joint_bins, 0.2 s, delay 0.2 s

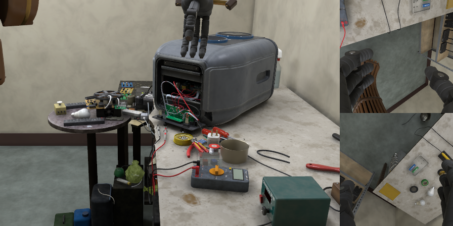R joints 114 -21 1 9 -114 -67, 664 10 557, 0 0 -100, 0 100 0, 126, tips 0 -75 145, 23 74 147, 0 74 147, -23 74 147. L joints -5 110 98 -42 65 -59, 511 446 404, 26 -46 -85, 44 -72 53, 78, tips 0 53 145, 23 -42 147, 0 -42 147, -23 -42 147. Torso joints 751. Camera 1083 -278 544, -62 71 -33, 75 67 3

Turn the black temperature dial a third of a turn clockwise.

129 128 126 128 129 128 255 128 128 128 128 128 128 128 128 128 128 128 128 143 84 128 104 121 155 134 128 131 128 128 128 128 128 128 128 128 128 128 128
